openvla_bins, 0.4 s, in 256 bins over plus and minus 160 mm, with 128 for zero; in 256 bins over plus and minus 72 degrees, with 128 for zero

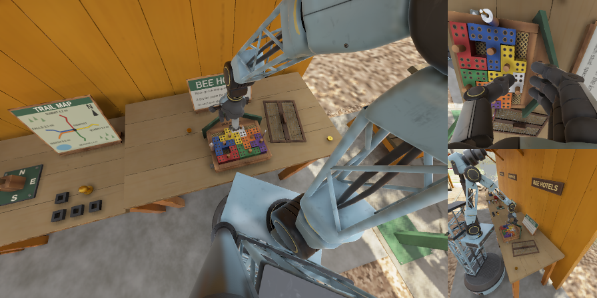R 28 -131 724, -7 37 92, -31 -89 34, 29, tips 0 -27 176, 30 25 178, 0 25 178, -30 26 178. Base. Camera 760, 0 -41 -91

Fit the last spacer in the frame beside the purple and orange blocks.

171 88 154 122 113 135 48 128 128 128 128 128 128 128 128 128 128 128 128 128 128 128
